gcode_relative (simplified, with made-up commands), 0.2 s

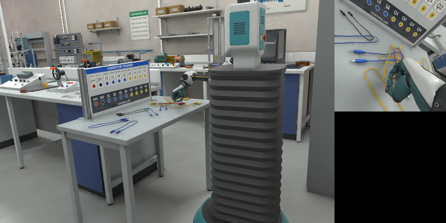R 547 -316 811, 2 14 -99, 99 -12 0, 0, tips 18 36 106, 20 49 108, 6 45 62, -10 43 55, -22 41 51. Base. Camera -364 1465 1256, 47 -85 -25, -88 -48 -6

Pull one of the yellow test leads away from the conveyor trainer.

G91 G1 X-27.5 Y6.0 Z4.4
